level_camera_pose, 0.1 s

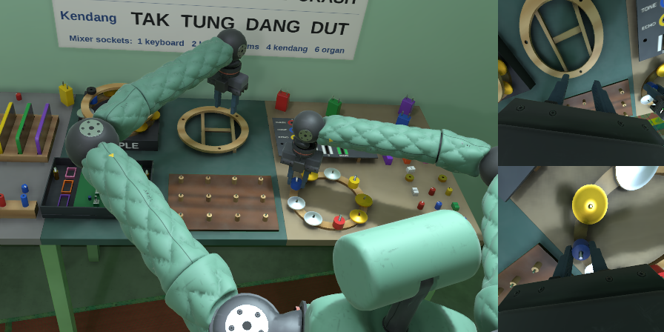R 253 1142 1203, 0 100 0, 95 0 -30, 30. L 29 1010 1368, 0 100 0, 86 0 -50, 44. Base. Camera 1166, 7 67 74, 100 -10 0
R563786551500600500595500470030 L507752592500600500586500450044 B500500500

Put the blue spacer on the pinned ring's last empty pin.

R563786551500600500595500470044
